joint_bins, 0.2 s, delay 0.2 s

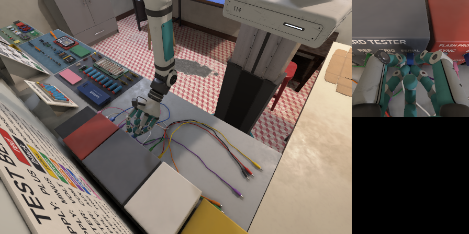R joints 23 72 109 -29 -52 144, 613 -125 101, 78 9 -62, -42 -65 -63, 22, tips 0 -29 147, 27 -9 146, 6 3 146, 12 -17 93, -6 -5 147. Torso joints 940. Base. Camera 733 250 669, -40 -45 -80, -72 70 -3

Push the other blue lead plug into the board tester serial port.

128 128 128 128 128 128 38 128 128 128 128 128 128 128 129 128 128 128 128 128 128 128 128 128 128 128
